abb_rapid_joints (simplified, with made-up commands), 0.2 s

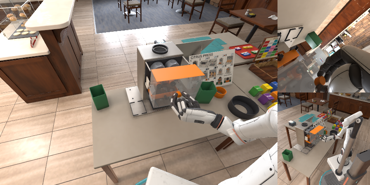R joints 20 14 140 -60 -104 -47, 520 137 297, 81 58 10, -54 80 -27, 17, tips 22 46 176, 34 85 178, 9 82 177, -15 61 80, -31 59 72. Torso joints 501. Base. Camera 16 184 827, 63 23 -74, 34 -94 0
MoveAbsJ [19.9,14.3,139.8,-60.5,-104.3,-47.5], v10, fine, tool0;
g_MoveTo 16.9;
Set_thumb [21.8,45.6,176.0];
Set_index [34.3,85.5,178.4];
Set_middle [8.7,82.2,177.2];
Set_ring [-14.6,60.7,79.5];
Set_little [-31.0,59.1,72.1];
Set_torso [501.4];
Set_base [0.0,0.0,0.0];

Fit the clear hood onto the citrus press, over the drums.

MoveAbsJ [20.3,16.9,139.3,-59.8,-104.9,-48.8], v80, fine, tool0;
g_MoveTo 1.8;
Set_thumb [24.0,73.4,166.5];
Set_index [31.0,68.2,172.4];
Set_middle [7.9,70.8,171.6];
Set_ring [-14.6,60.5,79.6];
Set_little [-30.2,58.9,72.6];
Set_base [0.1,0.1,0.0];
